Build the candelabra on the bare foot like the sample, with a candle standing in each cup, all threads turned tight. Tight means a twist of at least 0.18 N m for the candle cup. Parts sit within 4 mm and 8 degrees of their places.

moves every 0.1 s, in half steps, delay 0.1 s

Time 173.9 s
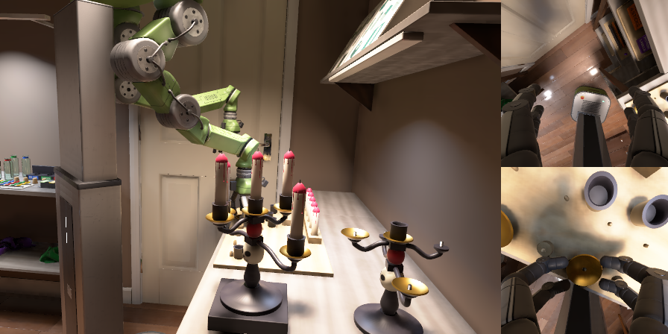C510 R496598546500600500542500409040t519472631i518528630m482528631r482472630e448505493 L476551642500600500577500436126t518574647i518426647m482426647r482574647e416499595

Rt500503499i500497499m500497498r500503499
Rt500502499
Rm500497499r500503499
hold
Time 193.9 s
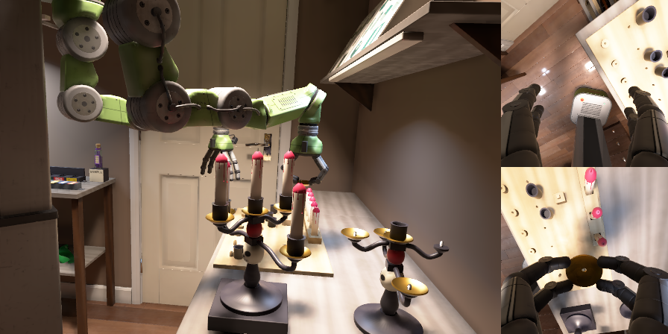C510 R544555504499600500597501475034t519475630i518524629m482524630r482475630e484501455 L473563568500600500577500436126t518574647i518426647m482426647r482574647e412509521

R617486441501456497500
R611488432501458497500
R607490423501460497500
R593492409501460497500
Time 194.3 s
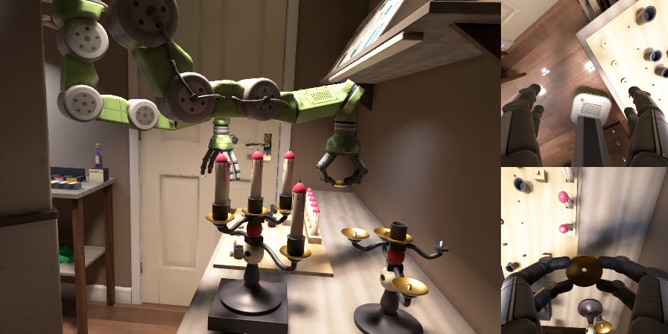C510 R565553494499600500600501501034t519475630i518524629m482524630r482475630e500495454 L473563568500600500577500436126t518574647i518426647m482426647r482574647e412509521

R579494396501460497500
R564496384501460497500
R551496379499462498500
R540496374499464498500
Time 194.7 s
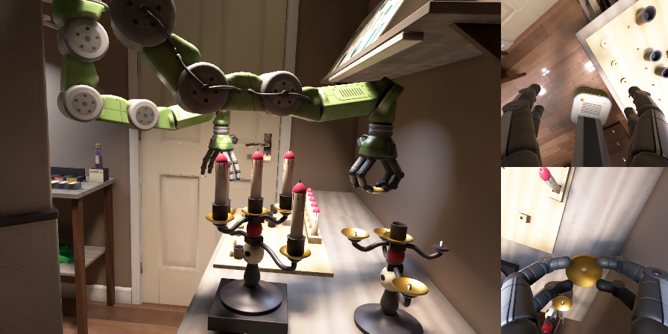C510 R583552474499600501596501529034t519475630i518524629m482524630r482475630e511492446 L473563568500600500577500436126t518574647i518426647m482426647r482574647e412509521

R533496374499464498500
R525498372499466498500
R519500371499466498500
R513498368499468498500
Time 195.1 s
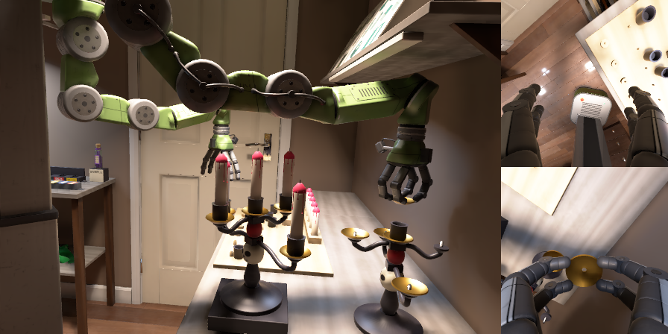C510 R592552445500600500584500555034t519475630i518524629m482524630r482475630e515492434 L473563568500600500577500436126t518574647i518426647m482426647r482574647e412509521

R508498369499468498500
R504500370499470498500
R503500372500470500500
R502498385498474501500
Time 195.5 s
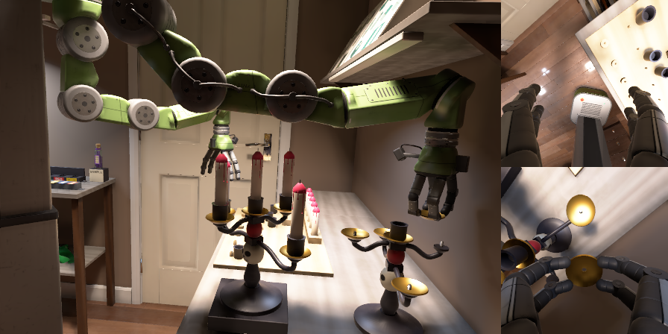C510 R594552418500600501570499572034t519475630i518524629m482524630r482475630e516494421 L473563568500600500577500436126t518574647i518426647m482426647r482574647e412509521

R500496403497478499500t500501500i500497499r500503498
R497498432499484498500
R497498456499488498500
R498496479r500503499
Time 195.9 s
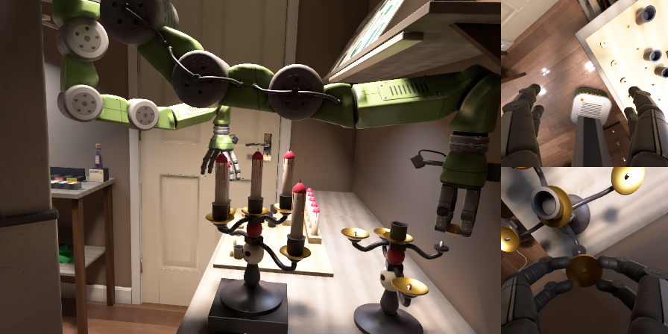C510 R595553400500600501559499581034t519475630i518524630m482524630r482475630e518492411 L473563568500600500577500436126t518574647i518426647m482426647r482574647e412509521

hold
hold
R496498501
hold
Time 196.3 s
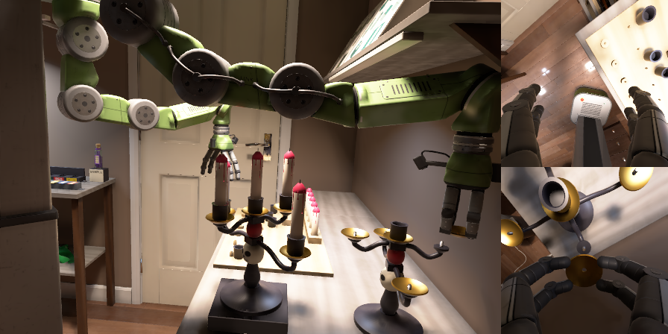C510 R595553398500600500557500582034t519475630i518524630m482524629r482475630e518492410 L473563568500600500577500436126t518574647i518426647m482426647r482574647e412509521

hold
R494496502
R493496500
Rm500499500
R496496501
hold
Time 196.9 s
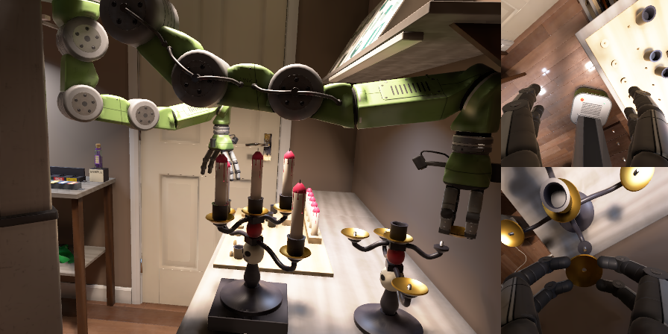C510 R595552398500600500557500582034t519475630i518524630m482524630r482475630e518493410 L473563568500600500577500436126t518574647i518426647m482426647r482574647e412509521

hold
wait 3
R487502506
R480506513
R475508517
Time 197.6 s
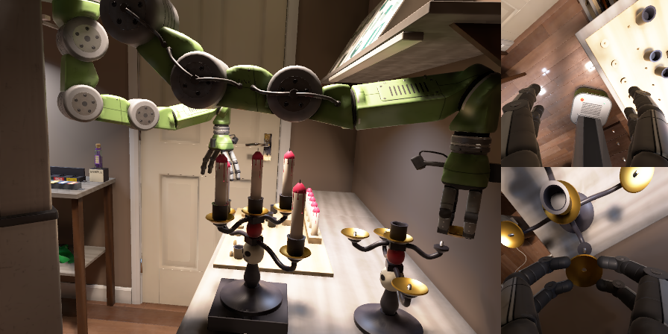C510 R594553399500600500557500582034t519475630i518524630m482524630r482475630e517493410 L473563568500600500577500436126t518574647i518426647m482426647r482574647e412509521

R477506516
R481506511
R487506506
R493506504
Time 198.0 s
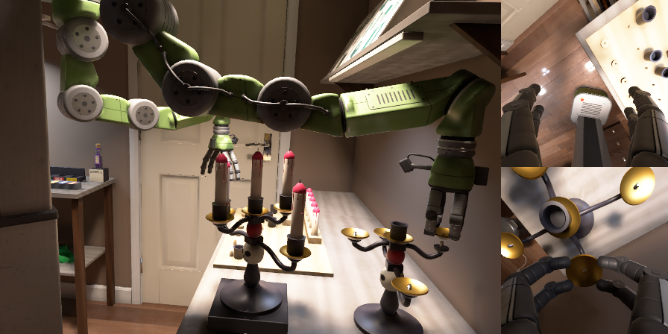C510 R590555401500600500557500582034t519475630i518524630m482524630r482475630e513498412 L473563568500600500577500436126t518574647i518426647m482426647r482574647e412509521

R496510501
R497512499
R497512499
R496512501
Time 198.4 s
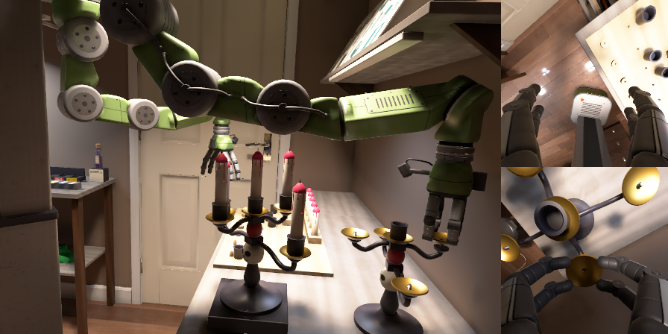C510 R590557402500600500557500582034t519475630i518524630m482524630r482475630e513499412 L473563568500600500577500436126t518574647i518426647m482426647r482574647e412509521

R496512501
hold
hold
hold
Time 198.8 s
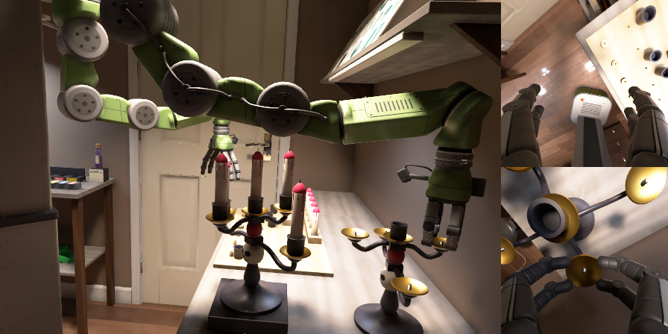C510 R590560402500600500557500582034t519475630i518524630m482524630r482475630e513500412 L473563568500600500577500436126t518574647i518426647m482426647r482574647e412509521

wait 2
R496498501i500499500r500502500
Rt500499500i500499500m500499500r500501500
Ri500501500m500501500r500499500
Rt500498500i500502500m500502500r500498500
Rt500497500i500503500m500503500r500497500
Rt500497500i500504500m500504500r500496500
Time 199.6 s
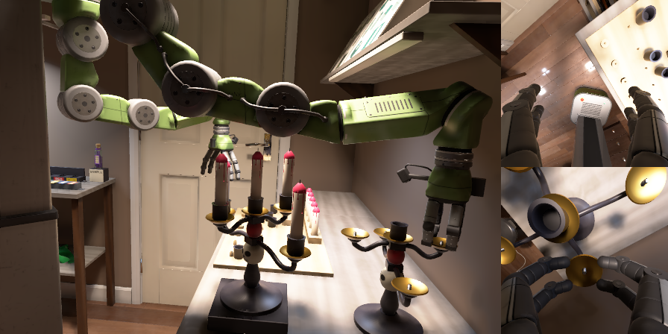C510 R590560402500600500557500582035t519474630i518525630m482525630r482475630e513500412 L473563568500600500577500436126t518574647i518426647m482426647r482574647e412509521

Rt500495501i500506501m500506501r500494501
hold
Rm500504501
hold
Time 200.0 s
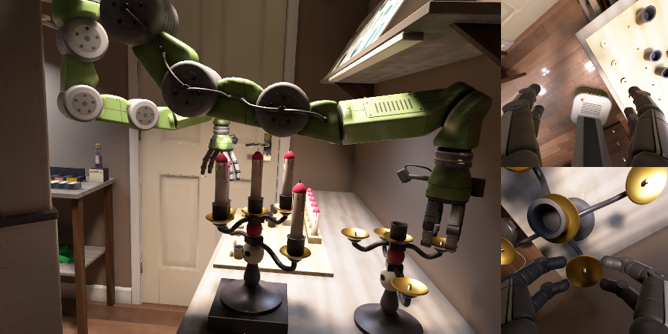C510 R590560402500600500557500582046t519469631i518531631m482530631r482469631e513500412 L473563568500600500577500436126t518574647i518426647m482426647r482574647e412509521

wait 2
Rt500498502i500502502m500502502r500498502
Rt500491508i500511510m500511510r500489510
Rt500478514i500526515m500526515r500474515
Rt500469514i500531514m500531514r500469514
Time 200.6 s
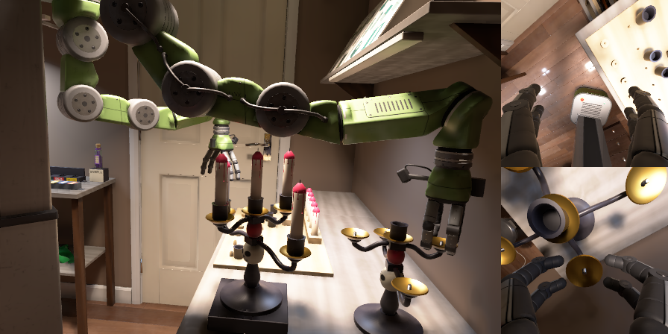C510 R590560402500600500557500582061t519462637i518539637m482539637r482461637e513500412 L473563568500600500577500436126t518574647i518426647m482426647r482574647e412509521

Rt499472508i500526507m500526507r500474507
Rt499482502i500515502m500515502r500485502
Rt500490499i500509499m500509499r500491499
hold
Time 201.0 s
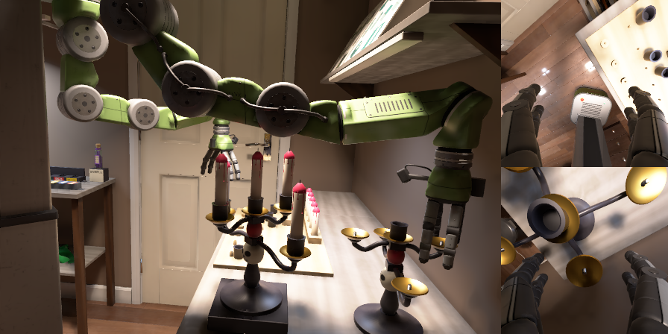C510 R590560402500600500557500582126t518429648i518571647m482571647r482429647e513500412 L473563568500600500577500436126t518574647i518426647m482426647r482574647e412509521

Rt500497499
R497488507500498500500t500509500i500495500m500495500r500505500
R498470516500494500500t500513500i500488500m500489500r500511500
R499454537500486500500i500488500m500489500r500512500
R496446565500478500500t500508499i500489499m500490499r500511499
